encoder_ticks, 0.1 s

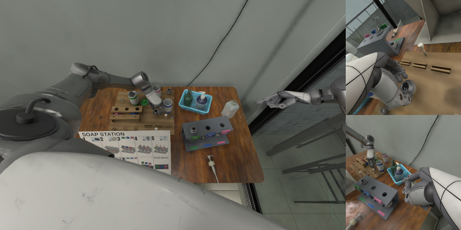R joints 35 44 -21 85 93 -84 -9, 618 -262 300, -47 33 -82, 68 73 -10, 0, tips 27 85 103, 30 114 134, 5 43 70, -11 40 63. L joints 48 47 -94 46 -35 60 50, 557 323 67, 0 0 -100, 30 96 0, 39, tips 14 -24 134, 25 -79 135, 7 -78 135, -11 -44 72. Torso joints 913. Base. Head 22 58. Camera 121 26 846, 49 20 -85, 37 -93 0
2450,2552,1811,3014,3105,1096,1947,0,27,85,103,30,114,134,5,43,70,-11,40,63,2592,2584,976,2574,1649,2725,2617,39,14,-24,134,25,-79,135,7,-78,135,-11,-44,72,913,0,0,2048,2297,2709

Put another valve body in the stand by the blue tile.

2450,2552,1811,3014,3105,1096,1947,0,27,86,102,31,118,132,6,43,70,-11,40,64,2592,2585,976,2576,1648,2724,2618,32,15,-28,134,25,-73,135,7,-73,135,-10,-44,72,913,0,0,2048,2296,2709
